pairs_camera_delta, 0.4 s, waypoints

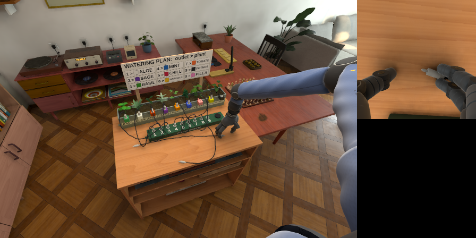R 334 97 1140, 1 69 73, -95 23 -21, 76, tips 0 -50 177, 15 48 178, -15 49 178. Base. Camera 921, 0 -68 -73

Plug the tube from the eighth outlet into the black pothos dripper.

position x=+20 y=+20 z=-18 rotation rx=-0.2 ry=+0.1 rz=-0.2 thumb thumb_x=+0 thumb_y=+0 thumb_z=+0 index index_x=+0 index_y=+0 index_z=+0 middle middle_x=+0 middle_y=-1 middle_z=+0 | base forward=+0 left=+0 turn_left=+0.0
